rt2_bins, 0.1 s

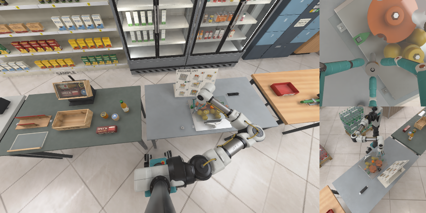R 497 -418 114, 0 0 -100, -89 -45 0, 38, tips 0 -26 199, 22 12 199, -22 13 200. Base. Camera 67 -19 1013, 48 -6 -87, -12 -99 -1

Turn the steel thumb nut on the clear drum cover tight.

0 128 128 127 128 126 127 204 128 130 128 127 127 128 130 127 128 128 128 128
